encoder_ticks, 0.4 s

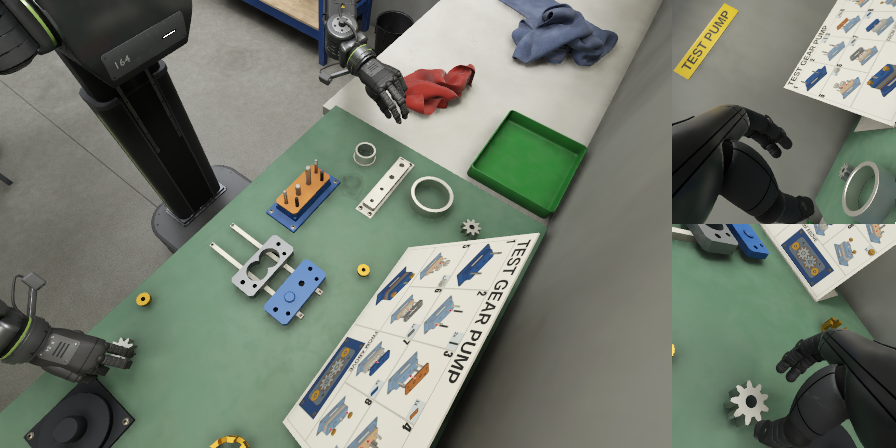R joints 105 88 -125 97 100 -35 -20, 469 -457 52, 0 0 -100, 93 36 0, 48, tips 12 9 104, 20 70 105, 5 70 105, -9 34 56, -18 33 50. L joints 84 65 -101 117 -10 -37 80, 600 218 167, 70 1 -72, -65 43 -62, 48, tips 12 -9 104, 20 -70 105, 5 -70 105, -8 -34 55, -18 -33 50. Torso joints 726. Base. Camera 807 -302 690, -25 40 -88, 80 60 4
3247,3054,625,3153,3190,1653,1822,48,12,9,104,20,70,105,5,70,105,-9,34,56,-18,33,50,3003,2789,894,3374,1938,1625,2958,48,12,-9,104,20,-70,105,5,-70,105,-8,-34,55,-18,-33,50,726,0,0,2048

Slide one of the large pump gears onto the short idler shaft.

3241,3056,621,3162,3179,1665,1831,48,13,9,104,20,70,105,5,70,105,-9,34,55,-18,33,50,3000,2789,894,3375,1935,1623,2959,48,13,-9,104,20,-70,105,5,-69,105,-9,-34,54,-18,-33,49,726,0,0,2048
